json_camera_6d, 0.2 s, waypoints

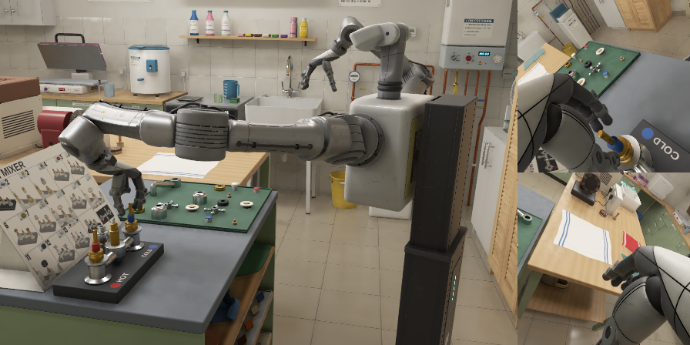R 227 -323 1905, -1 96 28, -86 -16 49, 104, tips 9 -10 133, 25 112 135, 7 113 135, -11 113 131. L -333 90 1299, 4 96 29, -51 27 -82, 35, tips 14 -25 134, 26 -76 135, 7 -76 136, -11 -43 71. Base. Camera 1464, 2 -96 -28
{"right": {"position": [0.227, -0.323, 1.905], "rotation": [-0.518, 0.234, -0.823, -0.855, -0.158, 0.494], "gripper": 0.104, "thumb": [0.009, -0.010, 0.133], "index": [0.025, 0.112, 0.135], "middle": [0.007, 0.113, 0.135], "ring": [-0.011, 0.113, 0.131]}, "left": {"position": [-0.333, 0.090, 1.299], "rotation": [0.858, 0.113, -0.502, -0.513, 0.268, -0.816], "gripper": 0.035, "thumb": [0.014, -0.025, 0.134], "index": [0.026, -0.076, 0.135], "middle": [0.007, -0.076, 0.136], "ring": [-0.011, -0.043, 0.071]}, "base": [0.000, 0.000, 0.000]}

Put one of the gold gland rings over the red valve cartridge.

{"right": {"position": [0.227, -0.323, 1.905], "rotation": [-0.518, 0.233, -0.823, -0.855, -0.159, 0.493], "gripper": 0.104, "thumb": [0.009, -0.010, 0.133], "index": [0.025, 0.112, 0.135], "middle": [0.007, 0.113, 0.135], "ring": [-0.011, 0.113, 0.131]}, "left": {"position": [-0.334, 0.048, 1.303], "rotation": [0.875, 0.103, -0.473, -0.482, 0.274, -0.832], "gripper": 0.048, "thumb": [0.013, -0.018, 0.134], "index": [0.025, -0.083, 0.135], "middle": [0.007, -0.083, 0.136], "ring": [-0.011, -0.043, 0.071]}, "base": [0.000, 0.000, 0.000]}
